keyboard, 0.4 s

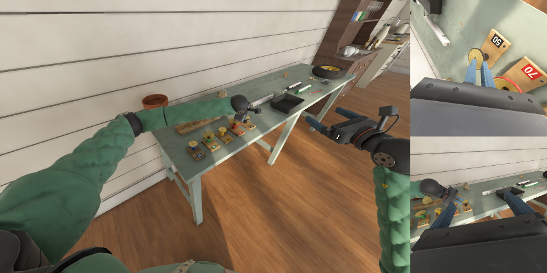R 433 282 424, -21 7 98, 96 -18 22, 110. L 238 473 697, 40 72 57, -42 70 -58, 12. Camera 545, 0 67 74, 100 0 0

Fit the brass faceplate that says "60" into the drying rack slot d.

L> a3 r4 s3
